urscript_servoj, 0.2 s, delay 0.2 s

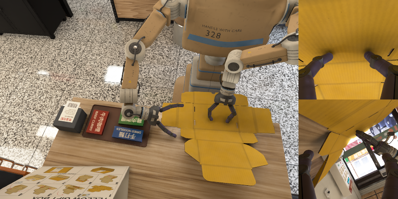R joints 82 32 -107 42 -29 76 -17, 504 -185 68, -8 93 -35, -86 11 50, 126, tips 0 -74 146, 0 74 147. L joints 106 -12 -117 93 -67 -19 106, 445 19 18, 51 -1 -86, 1 100 -1, 59, tips 0 38 146, 0 -37 147. Torso joints 382. Base. Camera 866 -184 882, -48 -16 -86, -19 98 -8
servoj([1.4386, 0.5508, -1.8641, 0.7362, -0.5013, 1.3333, -0.2932]) # right
rq_move(0) # right
set_thumb([0.000, -0.074, 0.146]) # right
set_index([0.000, 0.074, 0.147]) # right
servoj([1.8541, -0.2119, -2.0399, 1.6286, -1.1770, -0.3367, 1.8437]) # left
rq_move(136) # left
set_thumb([0.000, 0.038, 0.146]) # left
set_index([0.000, -0.037, 0.147]) # left
set_torso([0.382])
set_base([0.000, 0.000, 0.0000])

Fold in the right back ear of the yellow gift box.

servoj([1.4370, 0.5401, -1.8707, 0.7152, -0.4939, 1.3450, -0.2889]) # right
servoj([1.8339, -0.2267, -2.0569, 1.6003, -1.1710, -0.3288, 1.8291]) # left
rq_move(100) # left
set_thumb([0.000, 0.042, 0.147]) # left
set_index([0.000, -0.049, 0.148]) # left
